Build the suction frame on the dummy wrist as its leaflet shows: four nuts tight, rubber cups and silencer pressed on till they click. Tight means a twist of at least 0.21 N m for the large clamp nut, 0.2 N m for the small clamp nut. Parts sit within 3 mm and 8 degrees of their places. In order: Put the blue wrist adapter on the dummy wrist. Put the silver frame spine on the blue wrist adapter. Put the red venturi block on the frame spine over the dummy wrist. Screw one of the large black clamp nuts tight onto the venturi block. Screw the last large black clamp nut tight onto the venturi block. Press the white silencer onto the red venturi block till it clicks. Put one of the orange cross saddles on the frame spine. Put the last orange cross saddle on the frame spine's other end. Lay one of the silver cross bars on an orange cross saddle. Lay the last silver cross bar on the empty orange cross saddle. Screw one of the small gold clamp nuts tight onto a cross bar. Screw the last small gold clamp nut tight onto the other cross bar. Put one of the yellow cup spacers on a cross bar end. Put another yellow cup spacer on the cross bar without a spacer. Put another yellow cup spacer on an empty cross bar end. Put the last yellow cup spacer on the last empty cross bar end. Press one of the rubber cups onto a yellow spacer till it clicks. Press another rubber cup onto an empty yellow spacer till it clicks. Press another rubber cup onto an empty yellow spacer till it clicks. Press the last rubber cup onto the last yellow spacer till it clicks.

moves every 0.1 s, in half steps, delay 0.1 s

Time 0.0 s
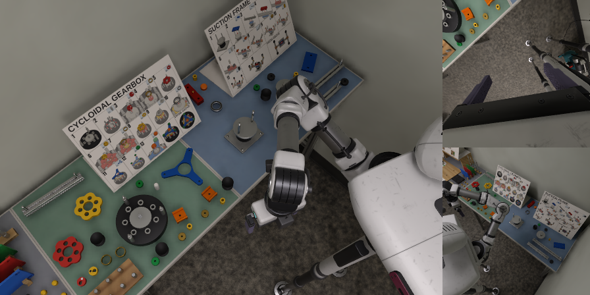C563 R533721316500600500593500538110e554702395

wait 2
R500502500e498496504
Re499490506
Re497486508
Re497484508
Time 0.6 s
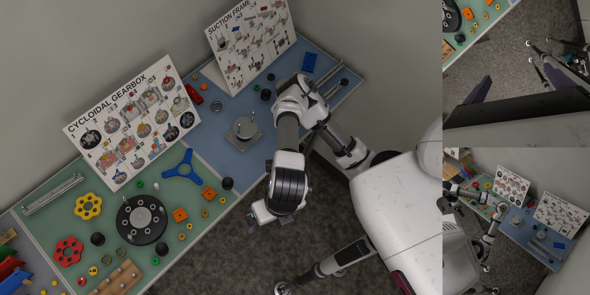C563 R533721316500600499593500538110e553700395

Re495482511
Re495480511
R500500500e497480510
Re497480508
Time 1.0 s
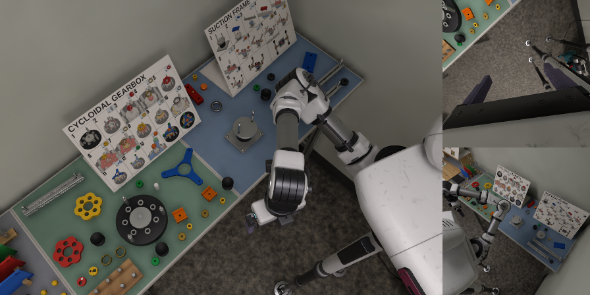C563 R533721316500600500593500538110e553696398

Re497484506
R500498500e499488506
Re498492502
hold
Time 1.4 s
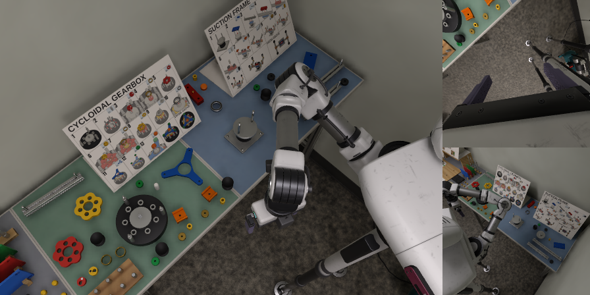C563 R533721316500600500593500538110e552694399

hold
hold
hold
R509508525500502500500
R517516554500506500500
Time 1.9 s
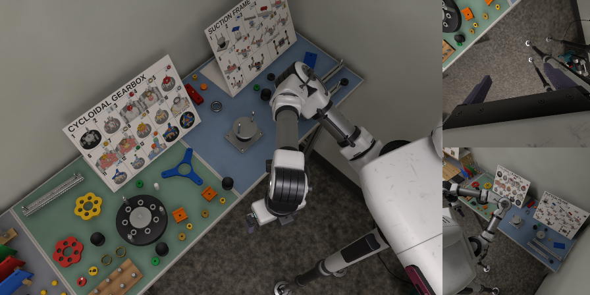C563 R534721318500600500593500537110e553694400

R526526583500508500500e574508576
R532530597500510500460e593512587
R537532604500510500460e607516586
R535532605500510500460e618514578
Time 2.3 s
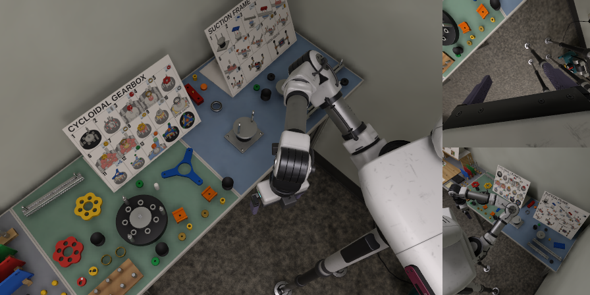C563 R539726334500600499595500532110e570698417

R535532605500512498500e633504567
R535532605502512498500e632512557
R535534605502510500467e636514544
R535534605502510500500e641510531
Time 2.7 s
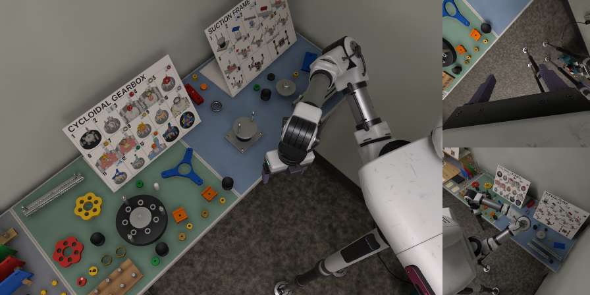C563 R547734359500600499597500524070e598700429

R535532605500512500500e643506517
R535532605500512500500e641502503
R535532607502510500500e627514497
R535534605502510498500e617506486
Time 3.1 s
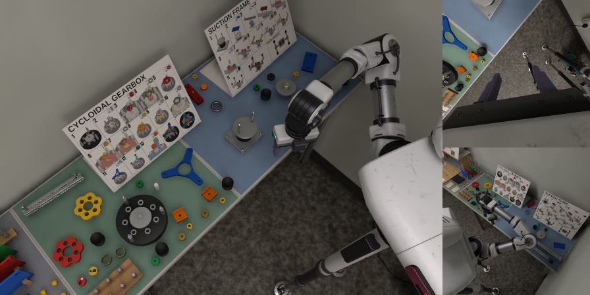C563 R554740378500600499599500516066e627702431

R533532605500510500500e605518483
R533532607500512500500e591526483
R533532605500510500500e584512476
R533534605502510500500e571506473
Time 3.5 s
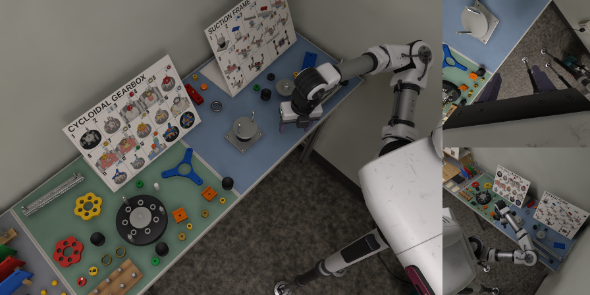C563 R561747400500600499600500509066e647706427

R535532605502510500500
R535532607502512500500
R533532607502512500500
R531532607502512500500
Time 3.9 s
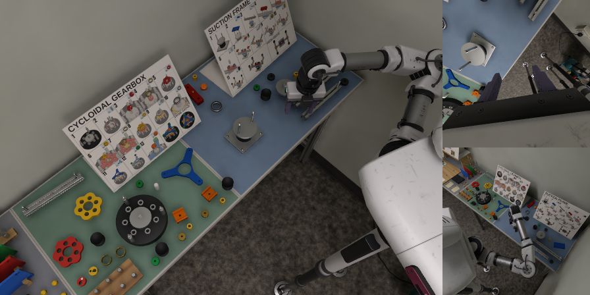C563 R569754422500600499600500501066e658712423

R531532605502510500500
R533534607502510500500
R533534607502510500500
R533532607502512502500
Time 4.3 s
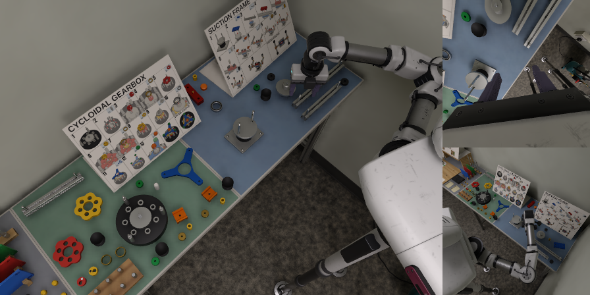C563 R576761443500600499600499494066e662717422

R531532607502512502500
R531532607500512500500
R529534605500510500500
R529534605502510500500
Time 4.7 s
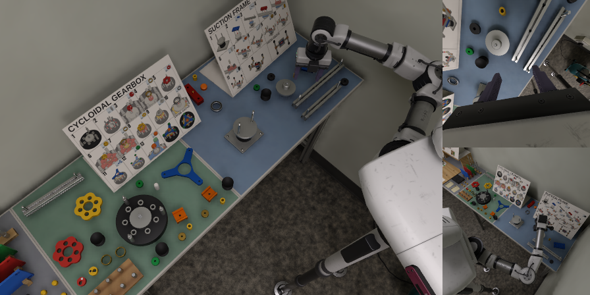C563 R584768465500600499599500485066e661721423

R531532607502510500500
R531532607502512500500
R529534607502512500500
R527534606502510500500
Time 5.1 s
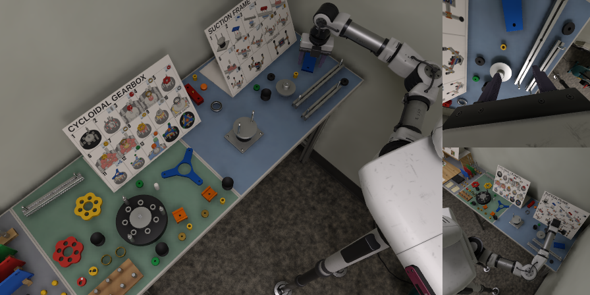C563 R591775487500600499598500478066e655724427

R527538604502510500500
R525544594502510500500
R516556569
R507564541502504500500
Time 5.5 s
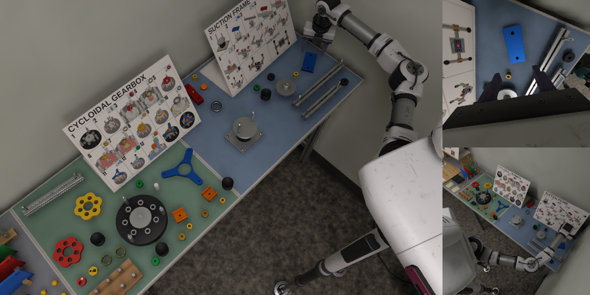C563 R598784507500600499596500471066e644728431

R498562520
R495554509
R496532500
R498514498
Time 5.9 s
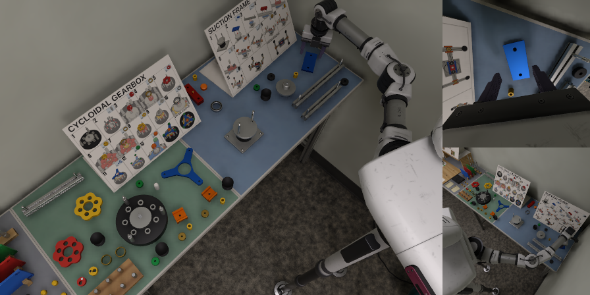C563 R599796511500600499595499470066e642734432

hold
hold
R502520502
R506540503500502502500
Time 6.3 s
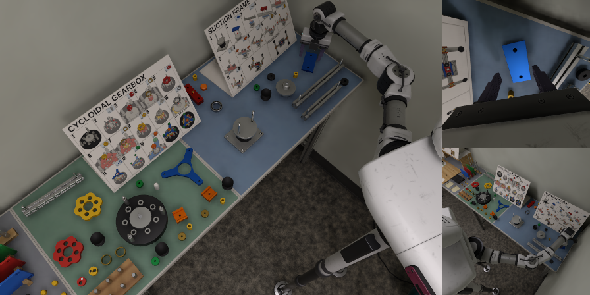C563 R599797511500600500595500470066e642734432

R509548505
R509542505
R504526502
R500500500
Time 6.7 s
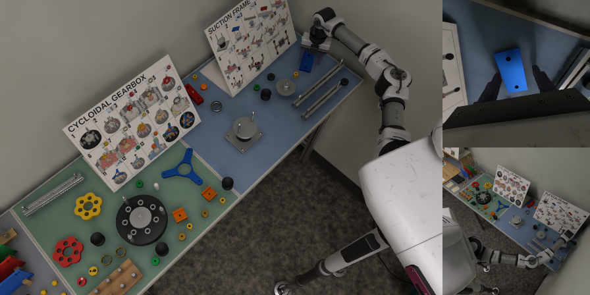C563 R600804511499600500595501469066e642738432

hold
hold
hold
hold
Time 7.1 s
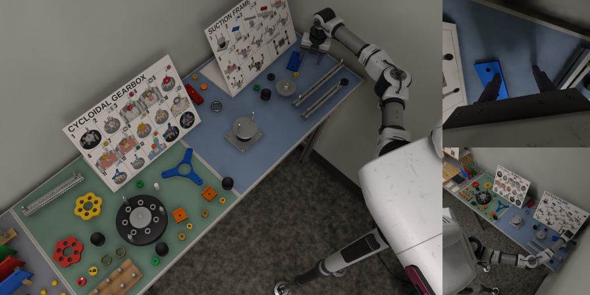C563 R600805511499600500595501469066e642738432

R500496500
R500480500
R494462501
R476464501500506500500
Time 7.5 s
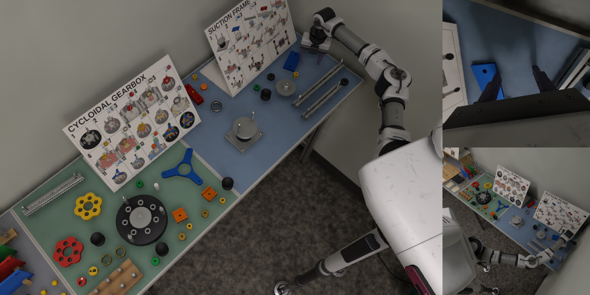C563 R600802511499600500595500469066e642736432

R456476503500510500500
R442494505500512500500
R438500505500514500500
R442504503500514500500
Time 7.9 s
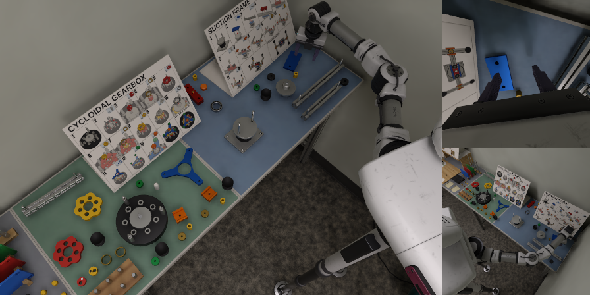C563 R591798512500600500593500463066e633734434

R454504504500510500500
R474502503
R490500501500502500500
R500500500
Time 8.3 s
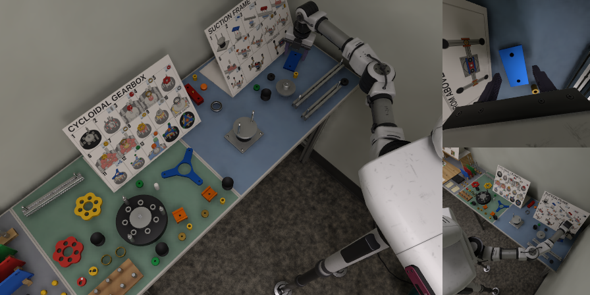C563 R583799513500600500590500457066e628735435

hold
hold
hold
R500516500
R500532500
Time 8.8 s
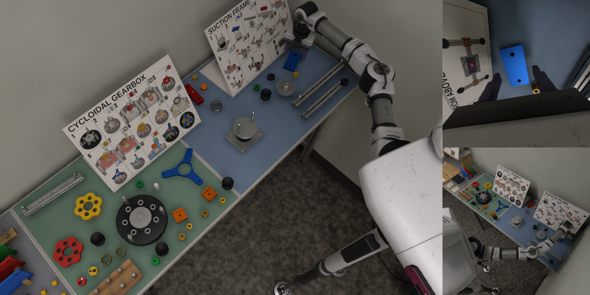C563 R583799513500600500590500457066e628735435

R500540500
R500534500
R500520500502500498500
R500508500
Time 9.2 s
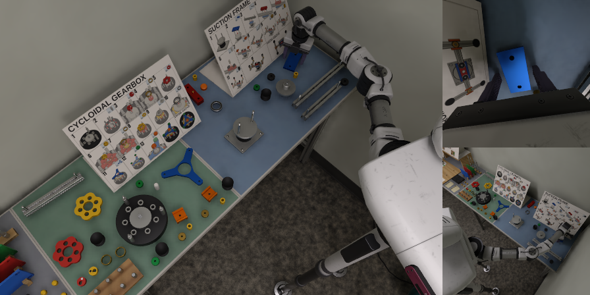C563 R583806513500600500590500457066e627738435

hold
R500500500500500500460
R500500500500500500460
R500500500500500500460
hold
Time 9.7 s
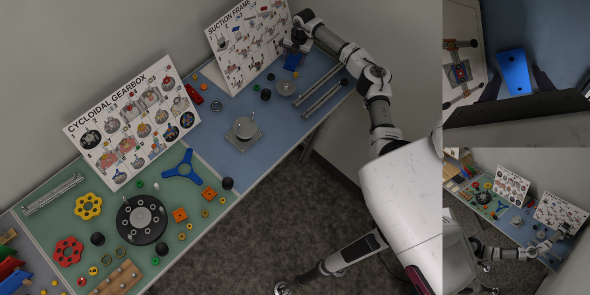C563 R583806513501600500590500457062e627738435

R500500500500500500460
R500500500500500500490
R500500500500500500490
R500500500500500500490
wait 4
R500474500
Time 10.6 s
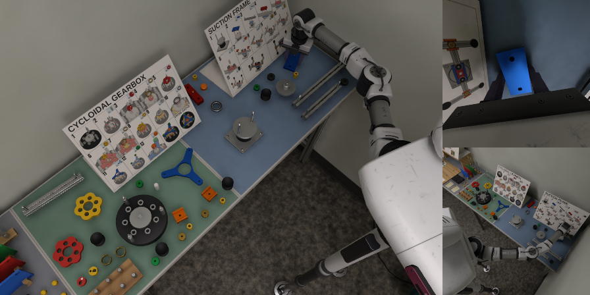C563 R583806513501600500590500457049e627738435

R500444500
R500412498
R499398494
R492392483
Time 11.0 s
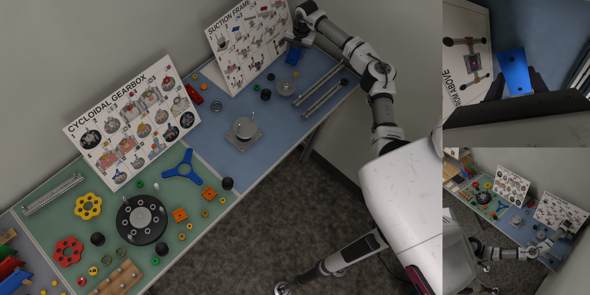C563 R583791512500600501590500457049e629731435

R486398467498504500500
R477412446498506500500
R471428427500508500500
R463452412500508500500
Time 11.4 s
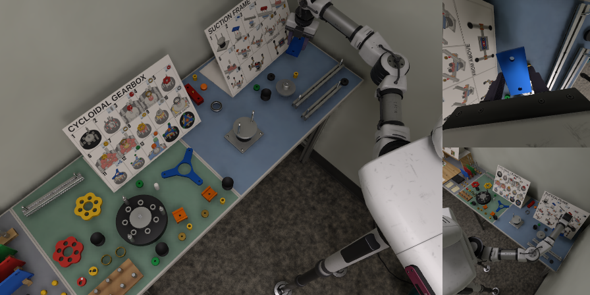C563 R578773502501600501589500454049e636721433

R458468402498510500500
R457482398498510500500
R457486396498510500500e523498493
R457486396498510500500
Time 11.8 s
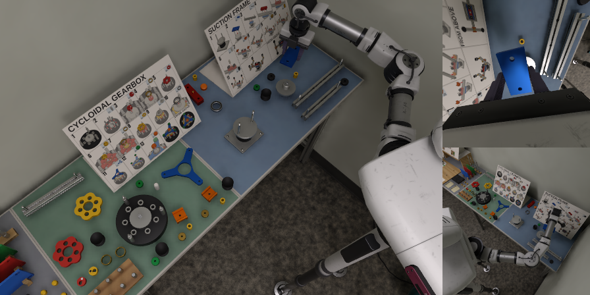C563 R570767482501600501585500448049e643718431

R455488397498510500500
R455488397498510500500
R455488397498510500500
R455488397498510502500
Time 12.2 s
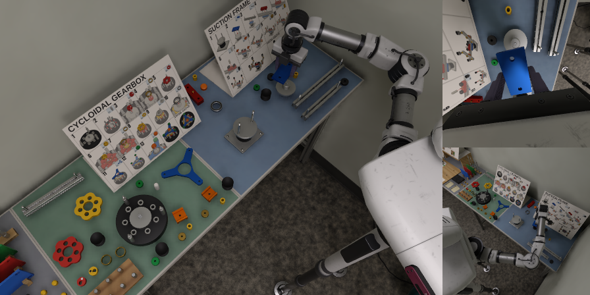C563 R561765461501600501581500442049e644717431

R455488399500510502500
R455488399500510500500
R455486397498510500500
R455486397498510500500
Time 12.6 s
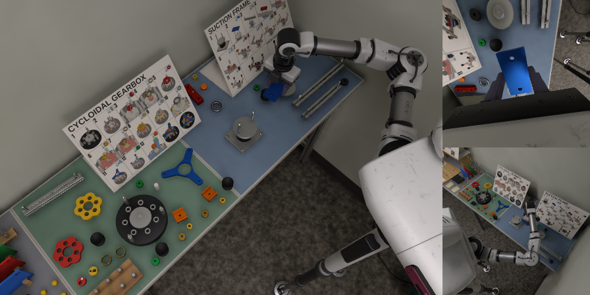C563 R551762440501600501577500436049e640713431

R457488398498510500500
R457488398500510500500
R458488400500510500500
R463498412498508500500
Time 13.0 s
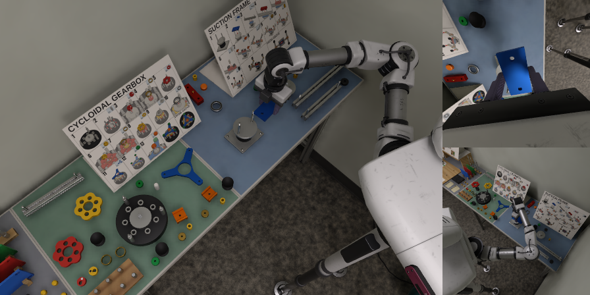C563 R542760419501600501572500431049e630709432

R471512431498508500500
R483528460
R492536483
R498526496
